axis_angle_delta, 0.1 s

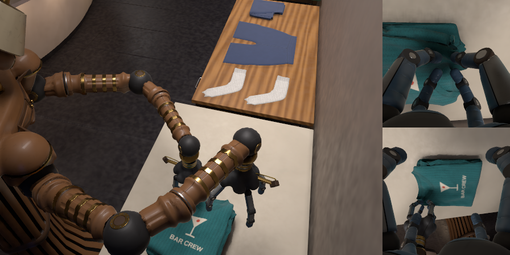R 690 -474 1148, -4 -4 -100, -100 1 4, 179, tips 0 -99 179, 100 0 179, 0 99 179, -99 0 179. L 606 -243 931, 0 0 -100, 1 100 0, 30, tips 0 25 179, 25 0 179, 0 -25 179, -25 0 179. Base. Camera 325 -988 2131, 25 65 -72, 93 -36 0

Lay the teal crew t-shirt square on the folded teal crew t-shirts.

right position: 0.0 0.0 0.0; gripper: 17.9; thumb: 0.0 0.0 0.0; index: 0.0 0.0 0.0; middle: 0.0 0.0 0.0; ring: 0.0 0.0 0.0
left position: 0.0 0.0 -0.2; rotation: 0.95 0.23 0.20 0.1; gripper: 3.0; thumb: 0.0 0.0 0.1; index: 0.0 0.0 0.0; middle: 0.0 0.0 0.0; ring: 0.0 0.0 0.0
base: 0.0 0.0 0.0
